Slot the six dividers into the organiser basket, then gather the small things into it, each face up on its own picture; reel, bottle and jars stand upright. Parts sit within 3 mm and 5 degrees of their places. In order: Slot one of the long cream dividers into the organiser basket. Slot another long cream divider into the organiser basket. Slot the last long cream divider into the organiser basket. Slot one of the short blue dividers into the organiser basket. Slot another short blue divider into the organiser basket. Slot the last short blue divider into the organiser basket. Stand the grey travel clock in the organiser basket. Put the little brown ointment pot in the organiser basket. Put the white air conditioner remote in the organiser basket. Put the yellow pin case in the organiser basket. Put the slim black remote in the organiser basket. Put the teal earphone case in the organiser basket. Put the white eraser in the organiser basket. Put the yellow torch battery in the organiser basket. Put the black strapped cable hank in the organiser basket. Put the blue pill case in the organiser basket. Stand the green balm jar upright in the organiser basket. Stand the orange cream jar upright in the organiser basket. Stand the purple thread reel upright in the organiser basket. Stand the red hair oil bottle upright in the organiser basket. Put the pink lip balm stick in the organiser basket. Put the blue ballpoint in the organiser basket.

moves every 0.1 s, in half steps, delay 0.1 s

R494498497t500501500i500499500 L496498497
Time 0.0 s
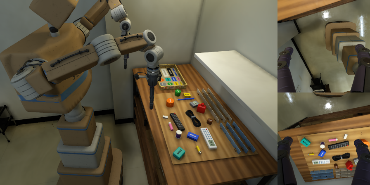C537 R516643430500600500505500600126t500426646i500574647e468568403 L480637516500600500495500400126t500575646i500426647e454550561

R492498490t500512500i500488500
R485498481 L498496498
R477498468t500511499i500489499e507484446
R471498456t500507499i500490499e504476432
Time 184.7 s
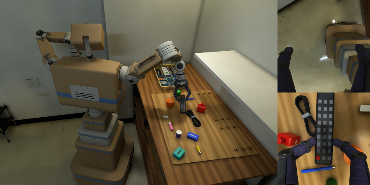C537 R576694487515593466404522516032t500476645i500525646e538601474 L369697590500600500598500480126t500575646i500426647e317621580

B500500501
B504501509
B512503523
B519504539
B525506552
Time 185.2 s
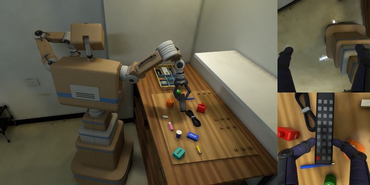C537 R576694494516593467403522512032t500476645i500525646e539601480 L366697590500600500599500484126t500575646i500426647e314621579

B530508562
B532509566
B532509567
B530508562
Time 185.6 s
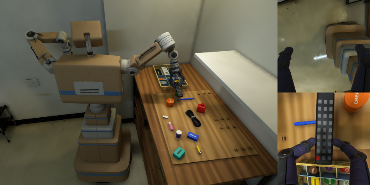C537 R573694536522593470403522495032t500476645i500525646e539601515 L349698592500600500600500502126t500575646i500426647e301621571

B527506554
B521505542
B513503527
B505501511
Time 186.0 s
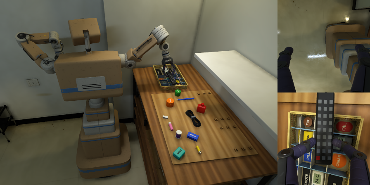C537 R566694570527593473404522480032t500476645i500525646e534601545 L336698591500600500599500517126t500575646i500426647e290621563

hold
R501498496
hold
hold
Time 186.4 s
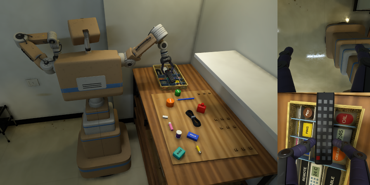C537 R563694576527593475405522477032t500476645i500525646e534601549 L333697590500600500598500520126t500575646i500426647e289621561

hold
hold
R500496500
R504496515502500502500
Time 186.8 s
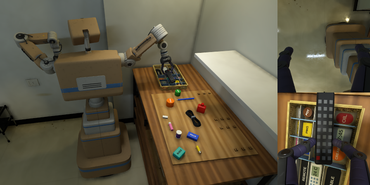C537 R563694576527593474405522477032t500476645i500525646e534601549 L333697591500600500598500520126t500575646i500426647e289621562

R508494534501502504500
R515494553503502507500
R520494571505504509500
R523494579505504509500
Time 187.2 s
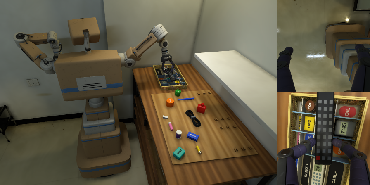C537 R565693584524594475404519478032t500476645i500525646e535602555 L333697591500600500598500520126t500575646i500426647e289621562

R524494581505504509500
R523494577507504509500
R523496577507504509500
R520496571505504509500
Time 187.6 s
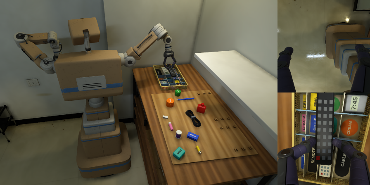C537 R570693602515596477402511482032t500476645i500525646e535606572 L333697591500600500598500520126t500575646i500426647e289621561

R519498566505502507500
R519498564505502507500
R518498558505504507500
R515500551503504505500
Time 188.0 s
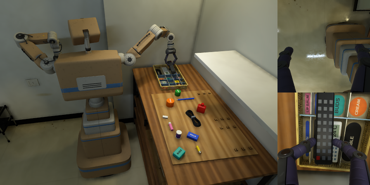C537 R574693618508598479401505485032t500476645i500525646e530614590 L333697591500600500598500520126t500575646i500426647e289621561

R513502543503502505500
R511504532503502505500
R508506526
R506512513502502500500
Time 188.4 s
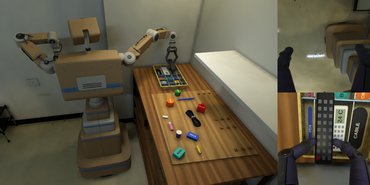C537 R577695628503598481401500487032t500476645i500525646e527625603 L333697591500600500598500520126t500575646i500426647e289621561

R501514504
R500508500
hold
hold
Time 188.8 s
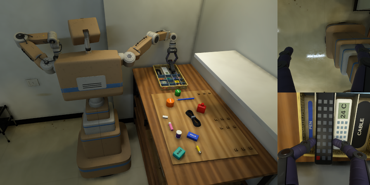C537 R578698631502598481401500488032t500476645i500525646e527629604 L333697591500600500598500520126t500575646i500426647e289621561

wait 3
R496496497
hold
R496496497
hold
hold
R496510497496500499500
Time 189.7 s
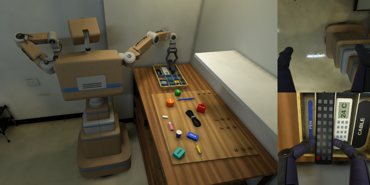C537 R578698631502598482401500488032t500476645i500525646e527629604 L333697591500600500598500520126t500575646i500426647e289621561

R497524495492500501500
R499530496
R499530496e504508499
R497526495
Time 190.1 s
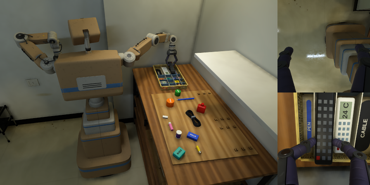C537 R578704631502597477401499488032t500476645i500525646e527633606 L333697591500600500598500520126t500575646i500426647e289621561

R497520495
R499514496
R499506496
hold
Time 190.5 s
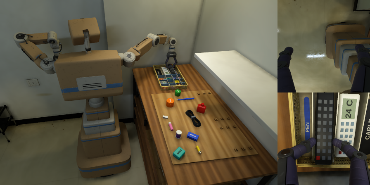C537 R578709630502597478401499488032t500476645i500525646e528634605 L333697591500600500598500520126t500575646i500426647e289621561

hold
Rt500518493i500472489
Rt500506498i500490497
Rt500499500i500501500
Rt500497500i500503500
